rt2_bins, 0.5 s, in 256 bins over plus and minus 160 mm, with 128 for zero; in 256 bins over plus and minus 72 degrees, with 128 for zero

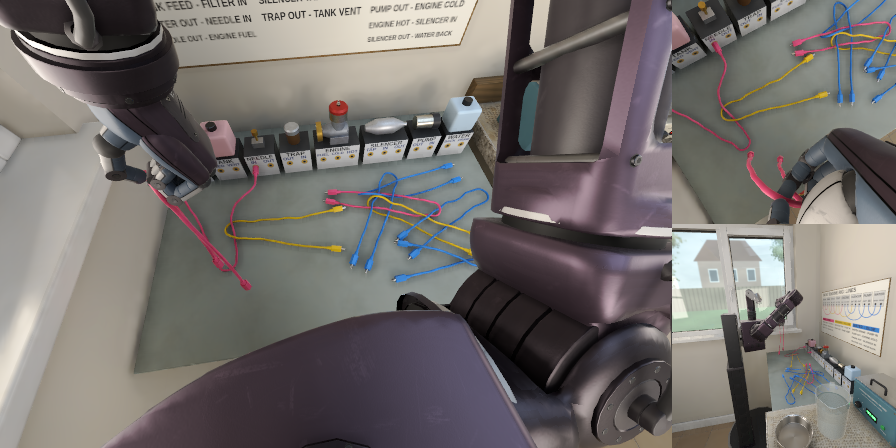R 304 104 333, -3 77 -64, 10 -64 -77, 0, tips 16 32 90, 16 45 91, 6 38 53, -8 36 47, -18 36 42. Base. Head -19 62. Camera 111 -23 522, 44 -15 -88, -33 -94 0

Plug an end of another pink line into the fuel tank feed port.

0 112 133 107 122 127 109 255 128 128 128 128 128 128 128 128 128 128 128 128 128 128 128 128 128 128 128 128
